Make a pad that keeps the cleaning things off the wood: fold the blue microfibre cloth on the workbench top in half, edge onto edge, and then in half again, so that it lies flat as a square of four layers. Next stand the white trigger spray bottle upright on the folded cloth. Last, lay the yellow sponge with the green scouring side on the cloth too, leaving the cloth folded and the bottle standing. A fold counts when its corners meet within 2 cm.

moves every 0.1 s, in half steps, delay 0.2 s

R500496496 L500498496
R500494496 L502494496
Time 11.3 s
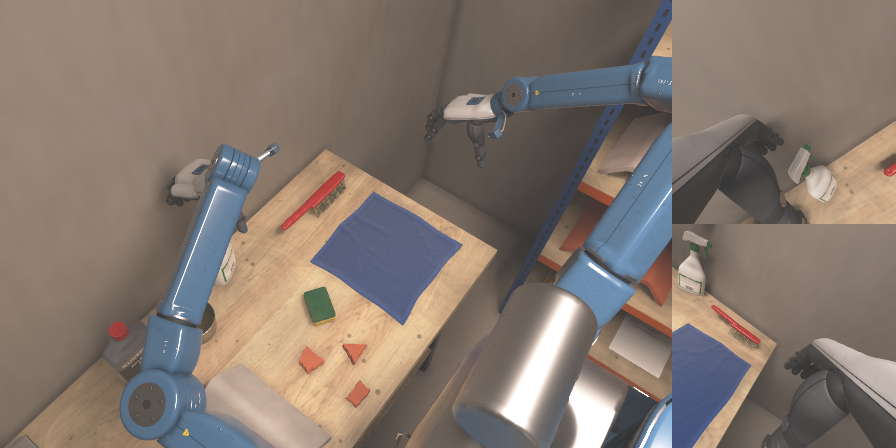C555 R583782512501600500421500562136t521485675i530648677m506649678r482650673l460647646e664657424 L433765447500600500578500438136t521516675i530351677m506351678r482350673l460353646e429744324

R500486496e494494512 L502486496e504490506
R502476496e496482512 L502476496e504478506
R502464496e496470512 L500464496e504468506
R502456496e494464512 L500456496e504460506
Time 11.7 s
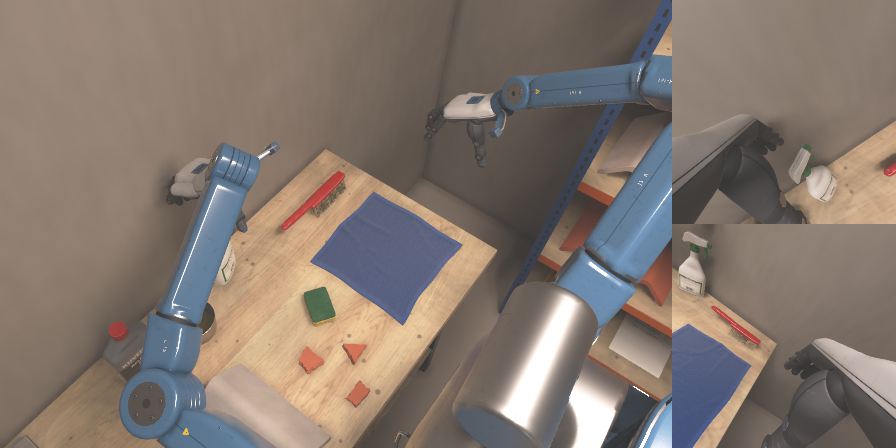C555 R583779512501600500421500562136t521485675i530648677m506649678r482650673l460647646e664655423 L433763447500600500578500438136t521516675i530351677m506351678r482350673l460353646e429741324

R500446496e494458508 L500446496e504452508
R500440496e494456506 L500442496e506450508
R500446496e494458508 L502446496e506454508
R500452498e494460512 L502452496e504456506
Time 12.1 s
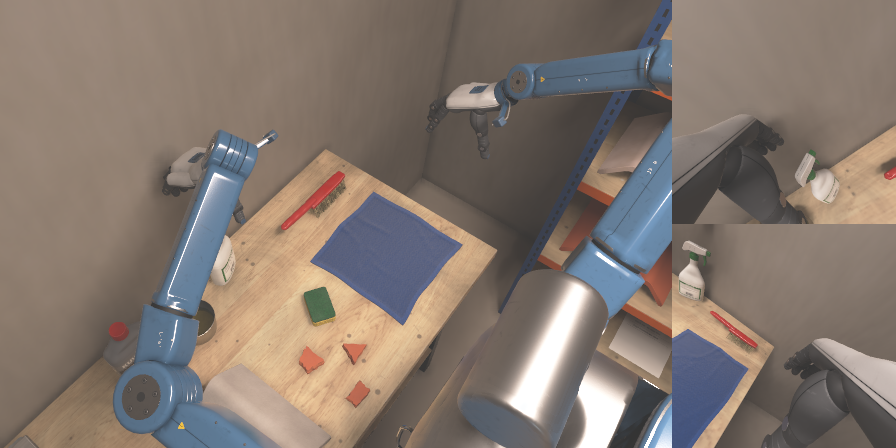C555 R583769511501600500421500562136t521485675i530648677m506649678r482650673l460647646e664646423 L433753447500600500578500438136t521516675i530351677m506351678r482350673l460353646e429732325

R500456498e494462514 L500456496e504458506
R500452498e496462512 L500454496e504456506
R500450496e496460510 L500452496e504456506
R500452494e494460510 L500454496e504456506
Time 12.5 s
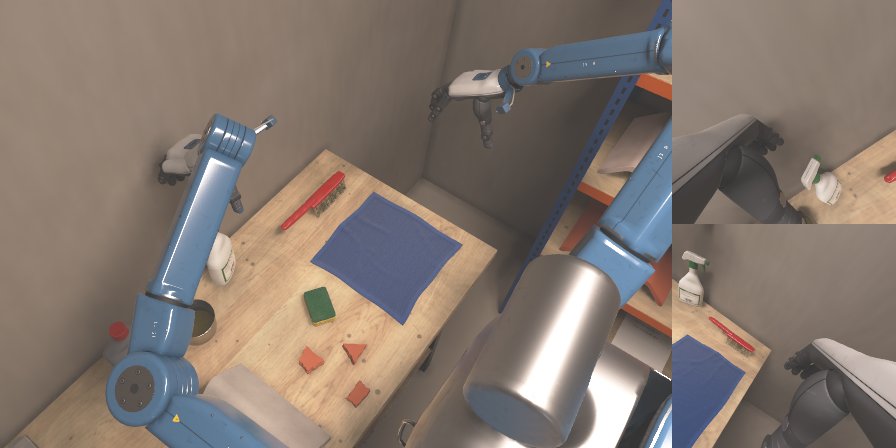C555 R583759512501600500421500562136t521485675i530648677m506649678r482650673l460647646e664637423 L433743447500600500578500438136t521516675i530351677m506351678r482350673l460353646e430723325

R502454494e494460510 L500454496e504458506
R502456496e494462512 L500456496e504458506
R500454498e496462512 L502452496e504458508
R500456496e494462514 L502456496e504458506
